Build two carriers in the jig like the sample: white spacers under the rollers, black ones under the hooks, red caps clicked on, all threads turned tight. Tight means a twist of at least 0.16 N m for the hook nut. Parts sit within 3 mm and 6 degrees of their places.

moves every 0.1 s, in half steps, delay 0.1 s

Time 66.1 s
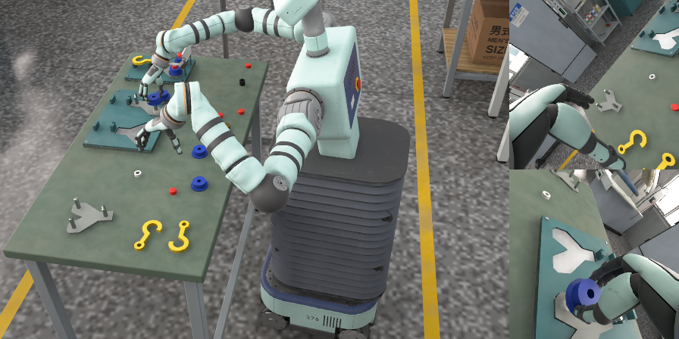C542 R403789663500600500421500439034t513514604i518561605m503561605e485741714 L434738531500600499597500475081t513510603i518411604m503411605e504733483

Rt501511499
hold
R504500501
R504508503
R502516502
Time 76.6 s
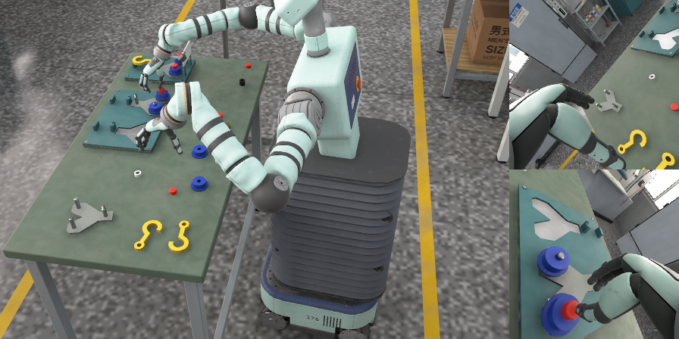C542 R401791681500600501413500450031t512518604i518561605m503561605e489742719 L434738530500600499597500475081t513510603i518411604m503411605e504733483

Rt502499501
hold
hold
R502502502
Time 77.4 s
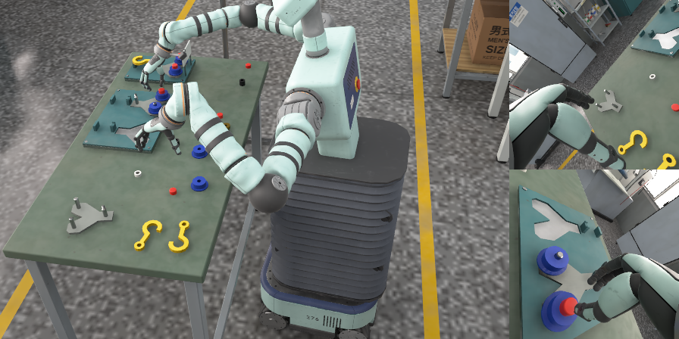C542 R403788683500600500413501451032t514517605i518561605m503561605e491740722 L433739531501600499597499475081t513510603i518411604m503411605e504733483

R599480574500516500500
R602494579498522498500
R600498578498526498500
R600500578500530498500
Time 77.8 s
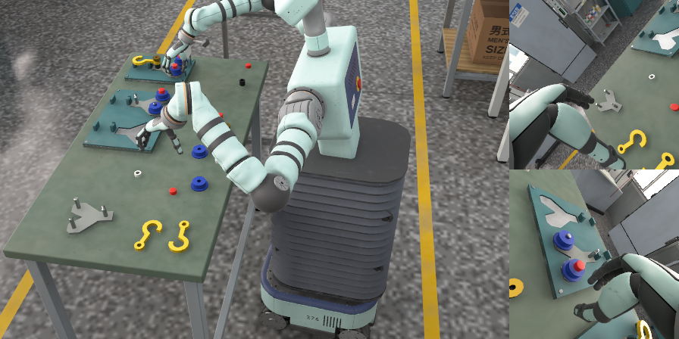C542 R423783698499600500408499462034t513516605i518562605m503563605e511732738 L434738531500600500597500475081t513510603i518411604m503411605e504733483

R600498578500534498500
R602498579498536498500
R602498579498536498500
R602498579500534498500
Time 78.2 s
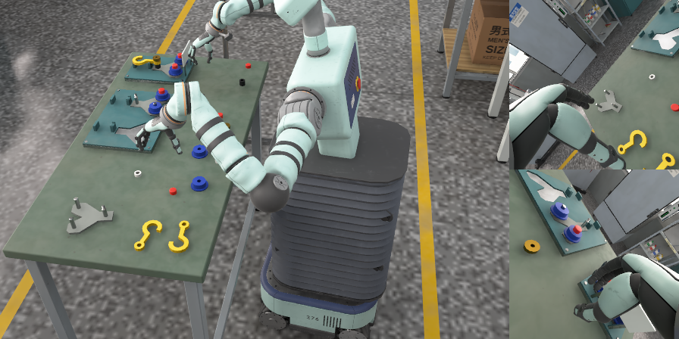C542 R445784715499600500401499486034t513516605i518562605m503563605e535724746 L434738531500600500597500475081t513510603i518411604m503411605e504732483

R602498579500534498500
R600502578500532498500
R599510576500528498500
R590524567500522498500
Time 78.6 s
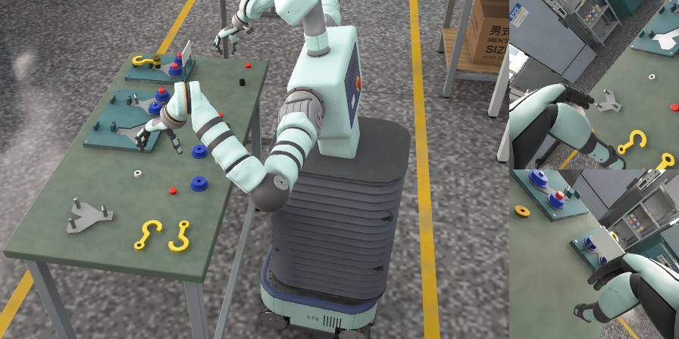C542 R467784732499600500401499511034t513516605i518562605m503563605e558713744 L434738531500600499597500475081t513510603i518411604m503411605e504732483

R573536556500518500500
R546540535500512500500
R520536515500506498500
R507520505
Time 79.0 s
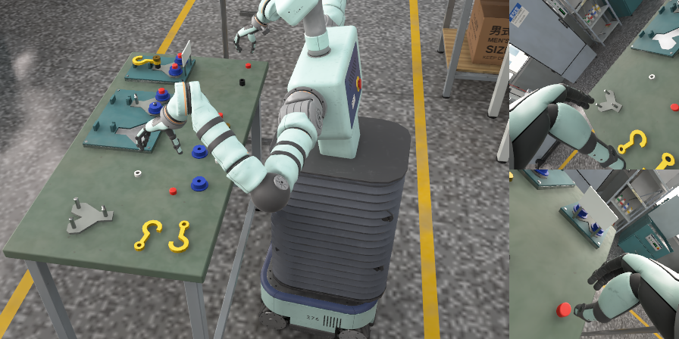C542 R482791744499600500403499525034t513516605i518562605m503563605e567707740 L434738531500600499597500475081t513510603i518411604m503411605e504732483

hold
hold
hold
hold
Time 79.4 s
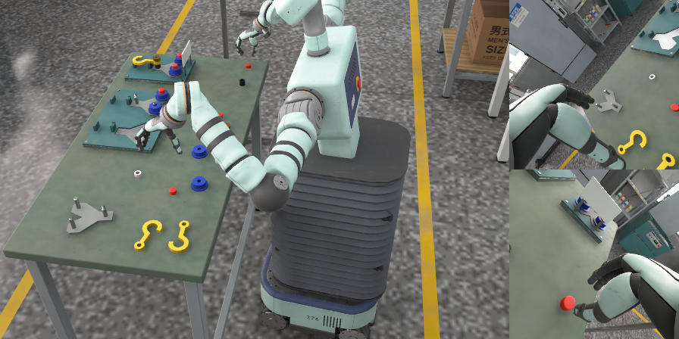C542 R483794745500600500403500525034t513516605i518562605m503563605e566708741 L434738531500600499597500475081t513510603i518411604m503411605e504732483

R502514498
R502530498
R502540498
R502542500500502500500t500504500i500498500m500497500
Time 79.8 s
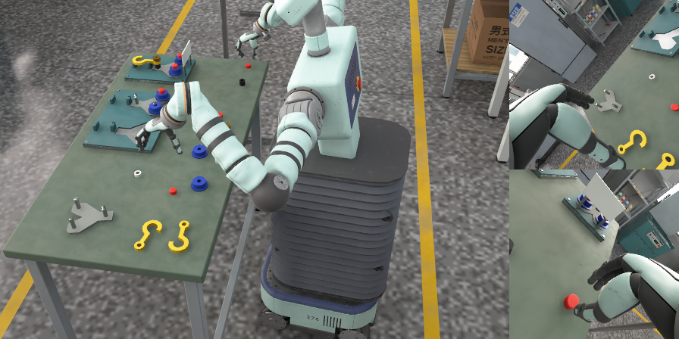C542 R483797745500600500403500525034t513516605i518562605m503563605e565710742 L434738531500600499597500475081t513510603i518411604m503411605e504732483

R502536500t500506500i500495500m500495500
R502528498t499506500m500495500
R502514498t499506500i500495500m500495500
Rt500505500i500495500m500495500
